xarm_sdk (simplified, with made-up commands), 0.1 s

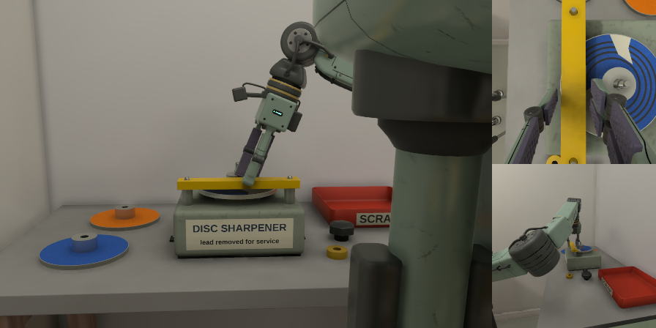R 654 227 148, -2 37 -93, 100 4 0, 42. Camera -129 240 304, 98 -1 -18, -1 -100 0
arm.set_servo_cartesian([653.6, 226.7, 147.6, -179.8, -22.0, 92.5])
arm.set_gripper_position(296)

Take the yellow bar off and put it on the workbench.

arm.set_servo_cartesian([652.8, 226.3, 146.5, -180.3, -22.3, 92.7])
arm.set_gripper_position(147)
